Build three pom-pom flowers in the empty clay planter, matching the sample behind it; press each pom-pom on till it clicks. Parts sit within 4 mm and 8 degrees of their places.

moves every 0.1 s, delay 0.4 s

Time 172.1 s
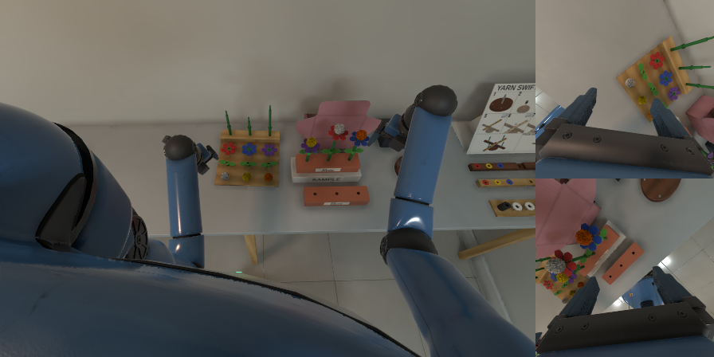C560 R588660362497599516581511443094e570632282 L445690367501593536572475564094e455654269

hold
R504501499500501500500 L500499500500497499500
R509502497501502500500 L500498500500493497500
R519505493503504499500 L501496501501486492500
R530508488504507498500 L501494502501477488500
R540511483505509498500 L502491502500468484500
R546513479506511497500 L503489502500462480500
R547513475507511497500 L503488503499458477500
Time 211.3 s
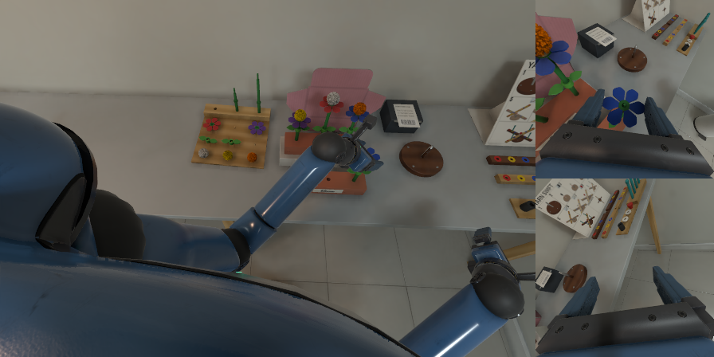C560 R643664291565557550540530413094e544653215 L575657357569563536547500412069e479649286

hold
hold
hold
L490495495
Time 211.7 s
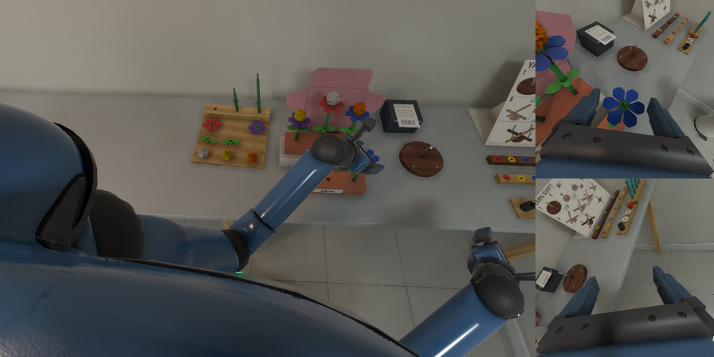C560 R643664291565557550540530413094e544653215 L575658357569563536547500412083e478649286

L478490489
L466487485
L457487485500499500496
L452495493499496501500
L450505503499494502500
L449512510499493502500
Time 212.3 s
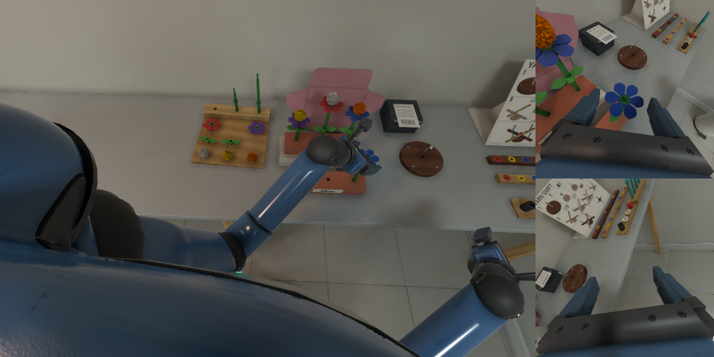C560 R643664291565558550539530413094e543653215 L572657355569563536547500412083e475650283

L450515513499492502500
L450516514498491502496
L450516514498491502500
L450515514499491502496
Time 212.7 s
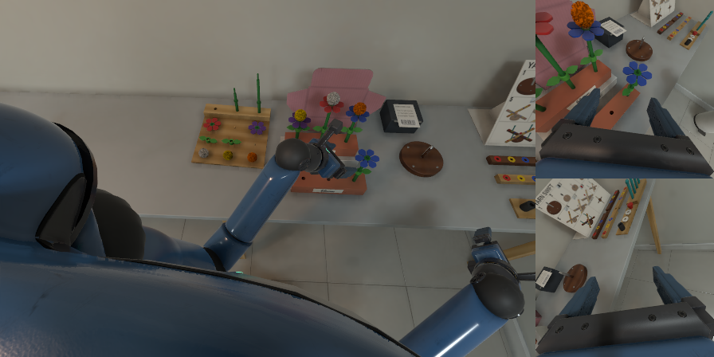C560 R643664291565557550540530413094e544653216 L550654352566564539551500414082e464653276

L450516514499491503500
L450516514498492503496
L451516514498492502500
L451516514499491502496
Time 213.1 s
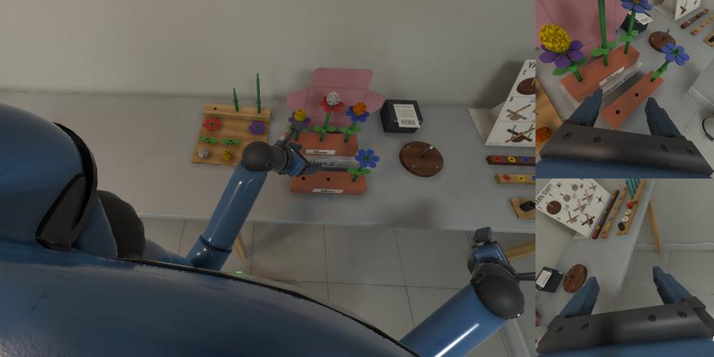C560 R643664291565557550540530413094e544653215 L530660356560567545560499420075e456654267

L450516514499491502500
L451518514498491502496
L455521515498492502500
L468522513499494502496
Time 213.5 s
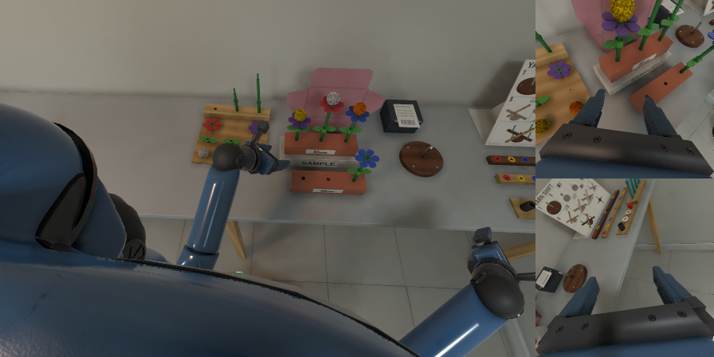C560 R643664291565557550540530413094e544653216 L508667363552569550570500428067e454654262

L481521510499496501500
L492516507
L498510504500499501500
L500506501
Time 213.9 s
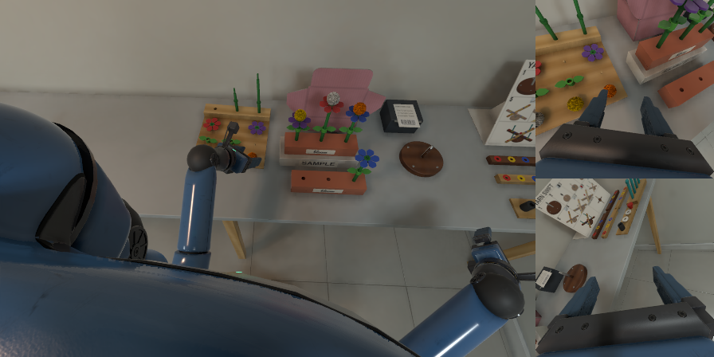C560 R643664291565557550540530413094e544653216 L486675369543572554579499438059e455654260

L501503500
L501501500500500500497
hold
hold
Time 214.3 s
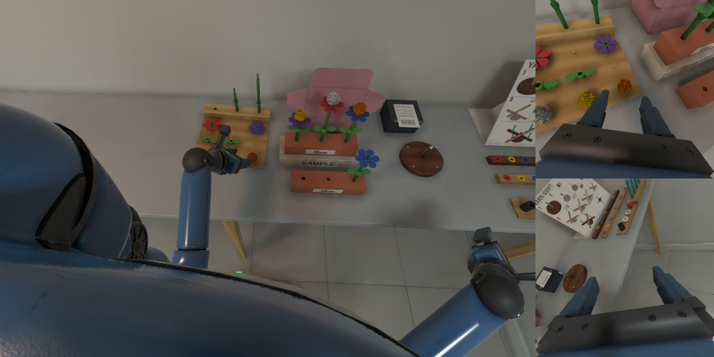C560 R643664291565557550540530413094e544653215 L479683373540573556581500442055e455654261

hold
hold
hold
hold
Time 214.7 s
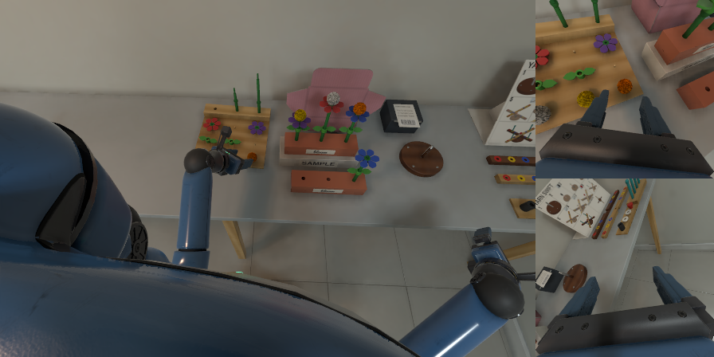C560 R643664291565557550540530413094e544653215 L479684373540573556582500442055e455654261

L505502507
L510505515
L514507520
L516510522
L513513518
L508516511
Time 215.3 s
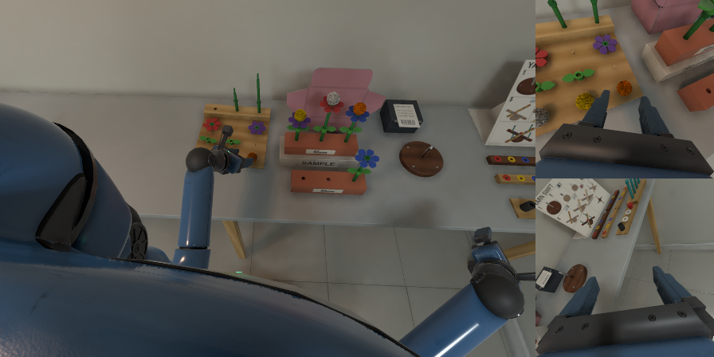C560 R643664291565557550540530413094e544653216 L481685375540573556582500442052e455654262

L503517505
L501515501
L500511499
L500508499500500500460
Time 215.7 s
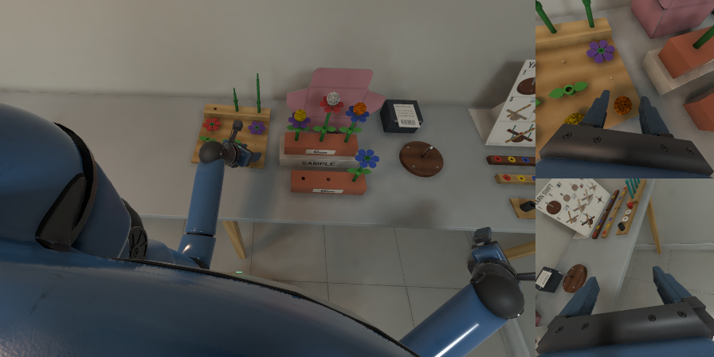C560 R643664291565558550539530413094e543653215 L486690383540573556581500442052e456654270

L500504500500500500460
L500502500500500500460
hold
hold
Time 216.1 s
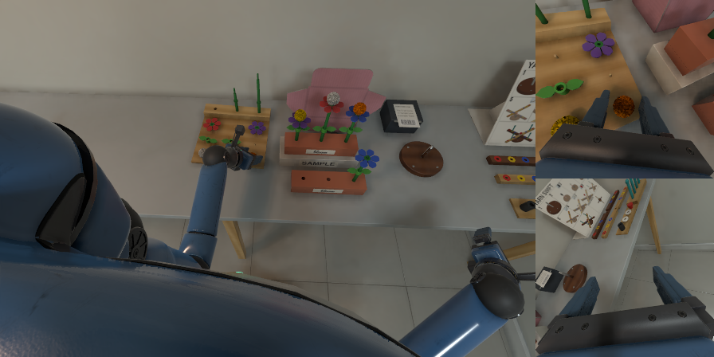C560 R643664291565557550540530413094e544653215 L487696384540573556582500442052e456654272

L499500500500500500462
hold
hold
L500500500
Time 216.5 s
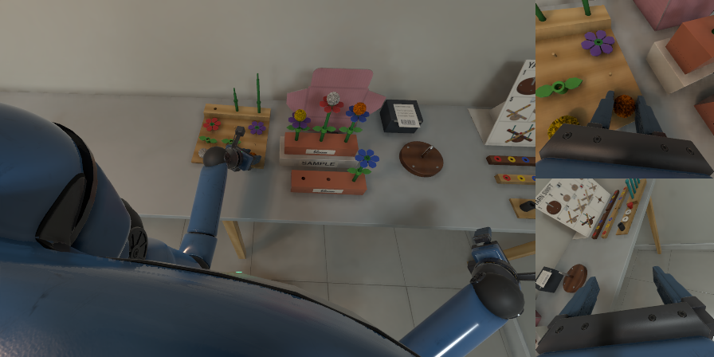C560 R643664291565557550540530413094e544653215 L487697384540573556581500442035e456654272

hold
hold
hold
L500490500
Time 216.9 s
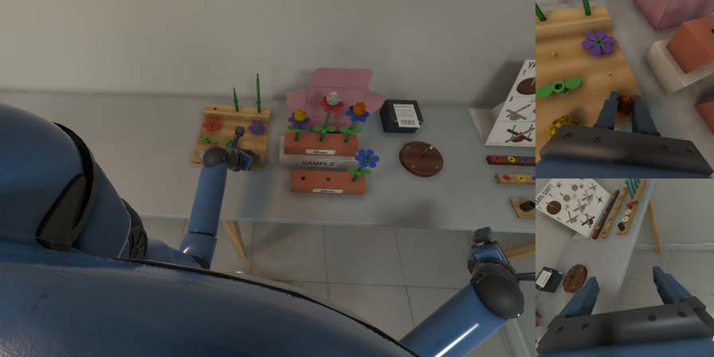C560 R643664291565557550540530413094e544653216 L487697384540573556581500442028e456654272

L500479499
L503470497500501500500
L507467493500502500500
L514467483500505500500
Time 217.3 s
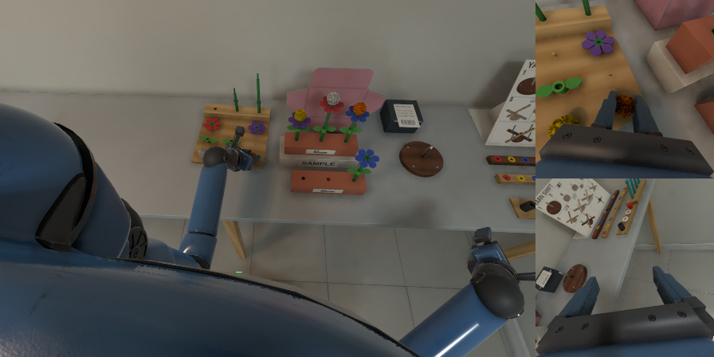C560 R643664291565557550540530413094e544653215 L487697384540573556581500442031e456654272

L523470474500508500500
L530474469500510500500
L536477468500511500500
L540478472500512499500
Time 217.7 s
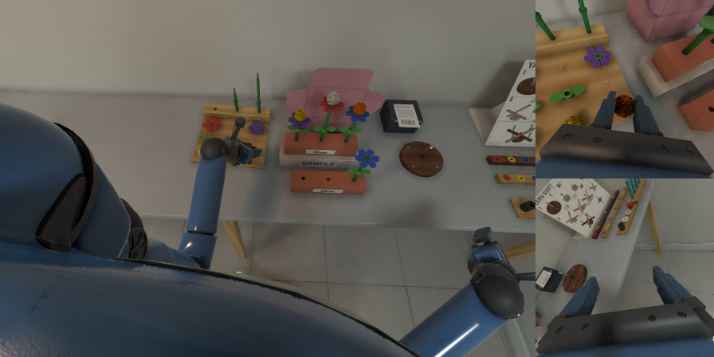C560 R643664291565557550540530413094e544653215 L488685382540573555581500441033e456654271

L543478476499513499500
L545477480499513500500
L547477483500512500500
L548478484500512499500
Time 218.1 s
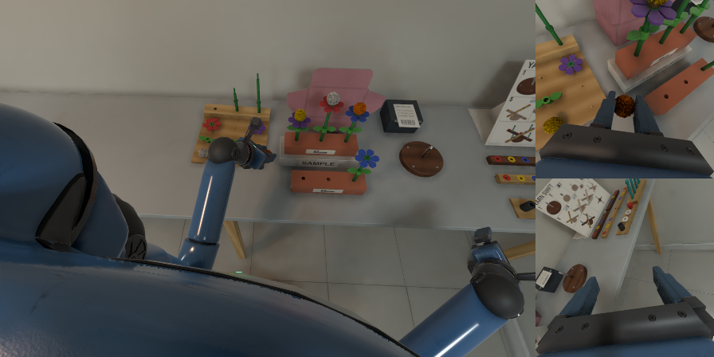C560 R643664291565557550539530413094e544653216 L503672368548573549570501429033e456654267

L547478485500513499500
L547477486500513500500
L547477487500512500500
L548479489500511499500
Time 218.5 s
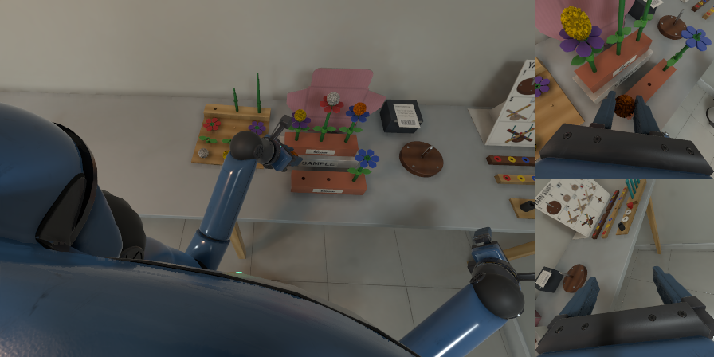C560 R643664291565557550539530413094e544653215 L523662359556573539556501417033e458654271

L547483491499510499500
L540488495499508500500
L531494499500505500500
L519498501
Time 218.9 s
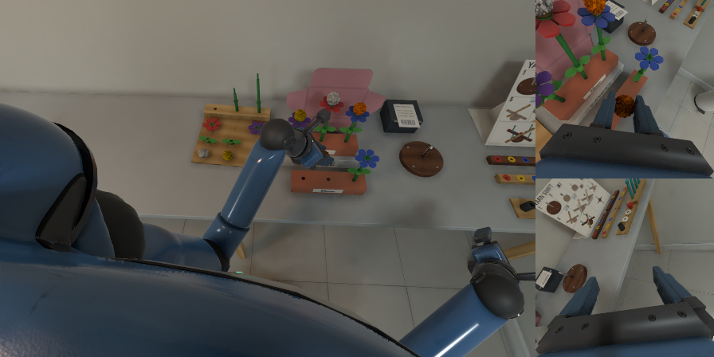C560 R643664291565557550539530413094e544653215 L544652354562573527540501408033e466652281

L510499501
L505500501
L503500501
hold
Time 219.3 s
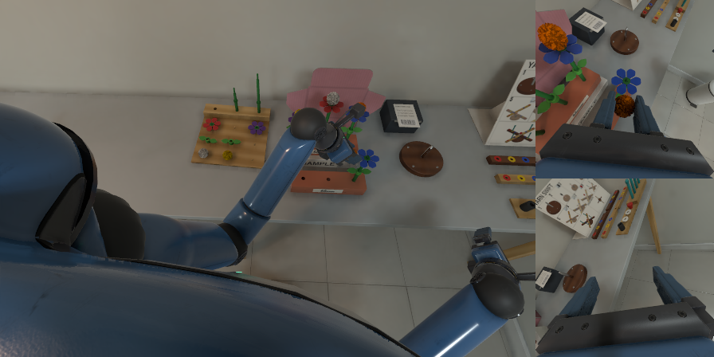C560 R643664291565558550539530413094e543653215 L559648352565573521530500405033e477649289

hold
hold
L508501503
L518501506
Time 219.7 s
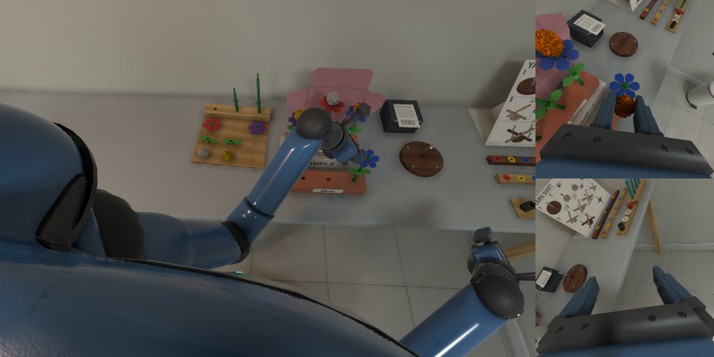C560 R643664291565557550540530413094e544653215 L563648352565573521530500405033e479648291

L525502508
L527503508
L519505506
L509507503
L503508500
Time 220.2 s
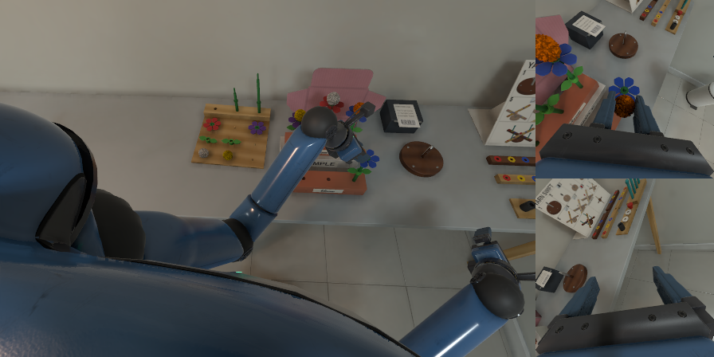C560 R643664291565557550540530413094e544653216 L567649354565573520530500405033e481647292

L500507499
hold
hold
L500500500
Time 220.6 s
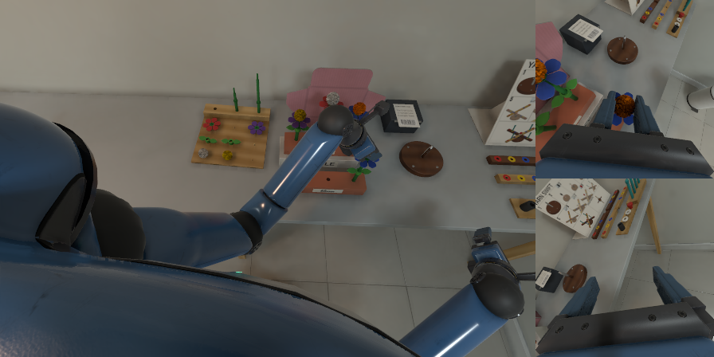C560 R643664291565558550539530413094e543653215 L575651356565573521530500405033e485644295

hold
hold
L499504500
L500508500
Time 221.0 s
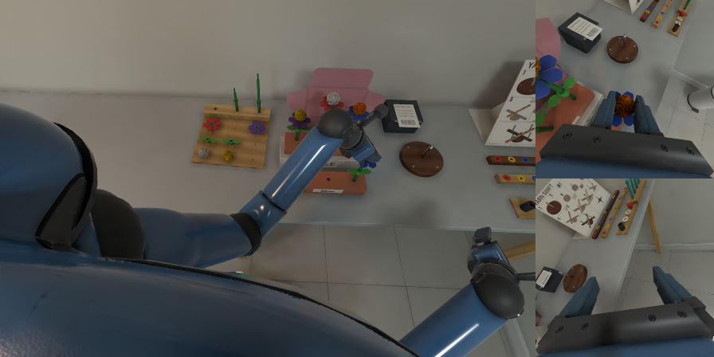C560 R643664291565557550540530413094e544653215 L575653356565573521530500405033e485645294

L500511500
L500516500
L499521500
L499524500
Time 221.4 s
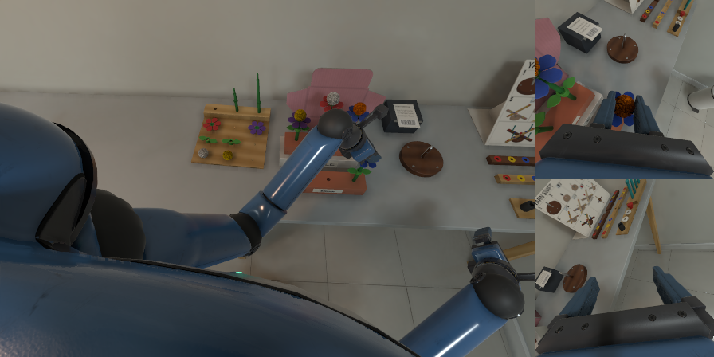C560 R643664291565557550540530413094e544653215 L575654356565573521530500405033e485645294

hold
L500523501
L500516501
L500508501
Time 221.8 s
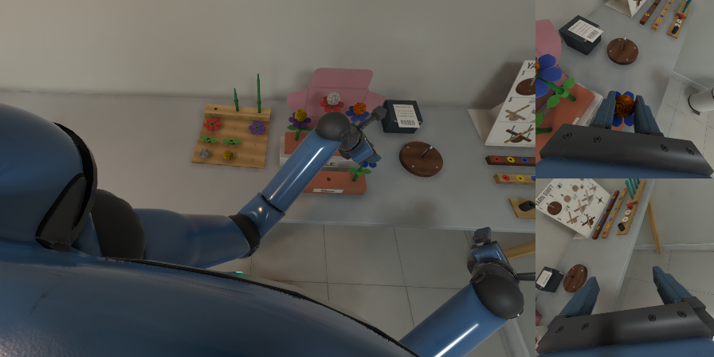C560 R643664292565557550540531413094e544653217 L576654358567571522530501405033e485645294

L501501501
L501495500
L500493499
hold
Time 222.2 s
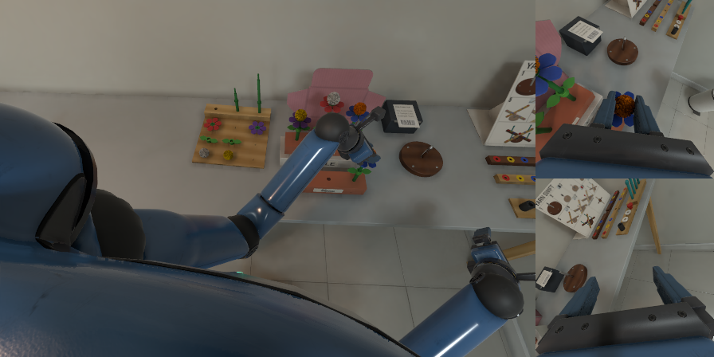C560 R643664292565557550540531413094e544653217 L576654358567570522530501405033e484646294

hold
hold
hold
L500504500
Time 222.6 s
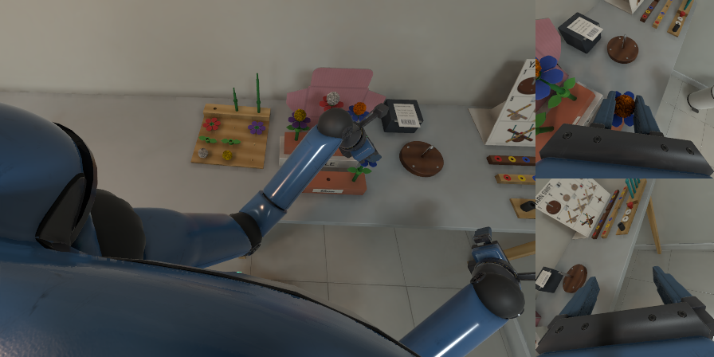C560 R643664291565558550539530413094e543653215 L575653356565573521530500405033e485644294

L500507500500500500521
L500505500
hold
hold
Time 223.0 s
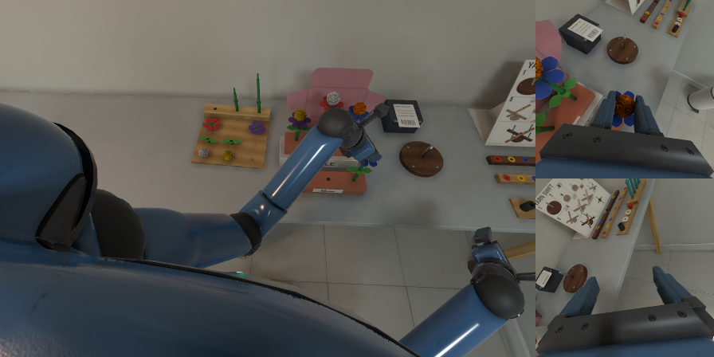C560 R643664291565557550540530413094e544653215 L575652356565573521530500405033e485644294

hold
hold
hold
hold
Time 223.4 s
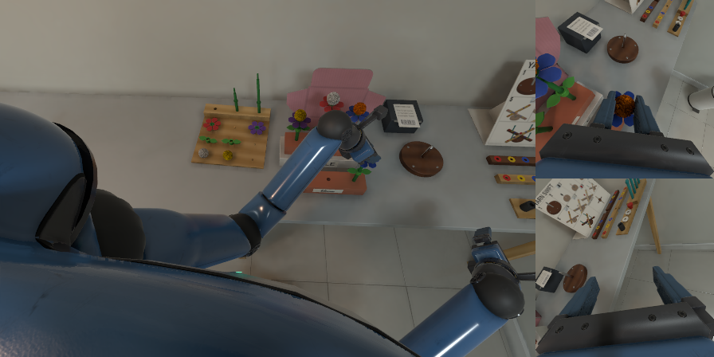C560 R643664291565557550540530413094e544653216 L575654356565573521530500405033e485645294

L489495496
L477490493
L466485491
L457482492500499500480
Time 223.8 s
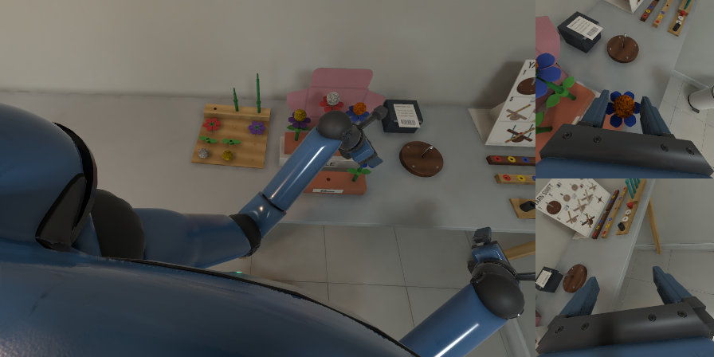C560 R643664291565558550539530413094e544653215 L575654356565573521530500405054e485645294

L452482500500496500500
L452484508500494500500
L452486515500493499500
L452487519500492499500
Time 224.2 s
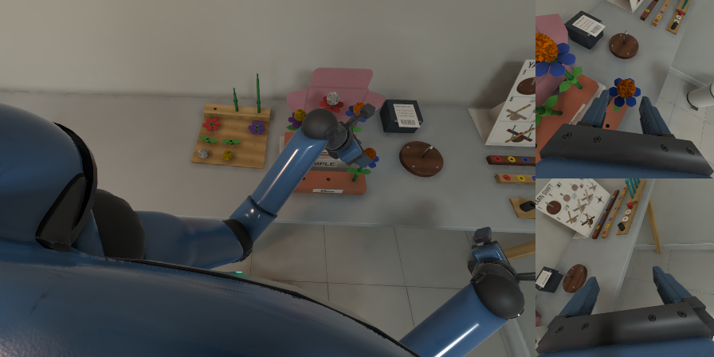C560 R643664291565558550540530413094e543653215 L564649353565573521531500405054e480647291

L452488520500491500500
L452488521500491500500
L453491523500491499500
L454494526501491499500
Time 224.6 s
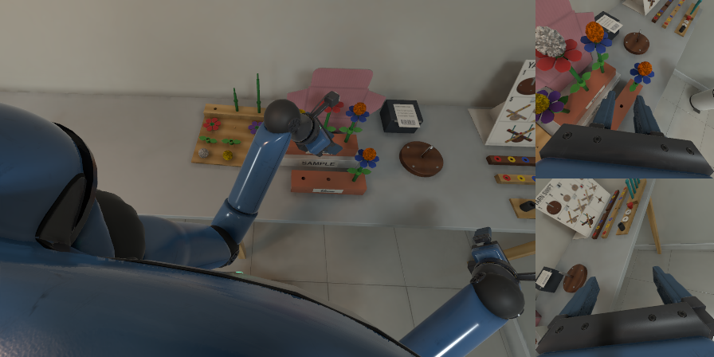C560 R643664291565557550540530413094e544653216 L542642357564572527539500408034e472650289

L456500530501491500500
L459504533501490500500
L462509536500490499500
L465513539501491499500
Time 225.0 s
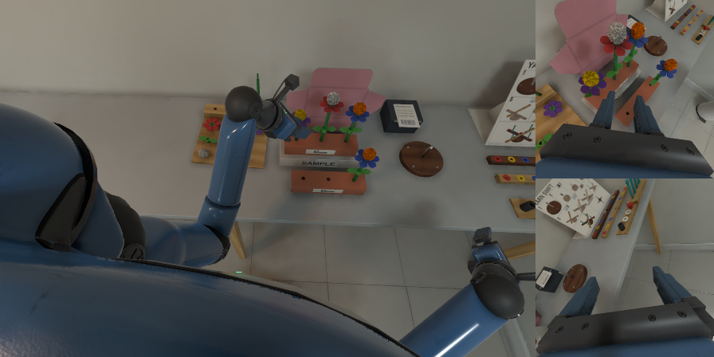C560 R643664291565557550540530413094e544653216 L521638367561571536551500414034e466650291

L469517540501491500500
L473520540501491500500
L476523541501491499500
L479525542501492499500
